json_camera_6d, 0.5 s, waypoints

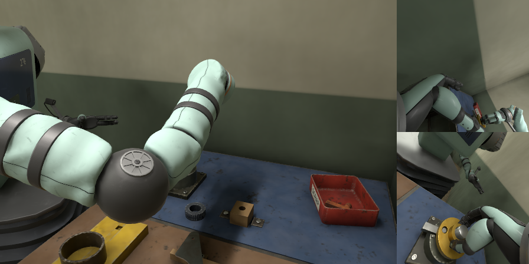R -48 48 715, 2 93 38, -71 -25 66, 30, tips 13 18 104, 20 61 105, 6 60 105. L -290 -38 897, 67 -6 -74, -74 3 -67, 81, tips 13 10 103, 18 -89 104, 3 -90 105. Camera 394, -3 -93 -37
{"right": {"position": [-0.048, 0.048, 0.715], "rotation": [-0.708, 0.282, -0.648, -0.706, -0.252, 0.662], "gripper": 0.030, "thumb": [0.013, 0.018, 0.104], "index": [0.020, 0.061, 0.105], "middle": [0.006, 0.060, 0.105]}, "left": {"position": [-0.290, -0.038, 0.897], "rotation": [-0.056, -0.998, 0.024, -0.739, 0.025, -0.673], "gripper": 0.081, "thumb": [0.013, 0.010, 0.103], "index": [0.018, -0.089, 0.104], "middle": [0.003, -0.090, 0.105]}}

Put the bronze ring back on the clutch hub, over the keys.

{"right": {"position": [-0.048, 0.051, 0.716], "rotation": [-0.708, 0.282, -0.647, -0.706, -0.252, 0.662], "gripper": 0.037, "thumb": [0.013, 0.014, 0.105], "index": [0.020, 0.065, 0.106], "middle": [0.006, 0.065, 0.105]}, "left": {"position": [-0.290, -0.038, 0.896], "rotation": [-0.057, -0.998, 0.024, -0.738, 0.026, -0.674], "gripper": 0.081, "thumb": [0.013, 0.010, 0.103], "index": [0.018, -0.089, 0.104], "middle": [0.003, -0.089, 0.105]}}
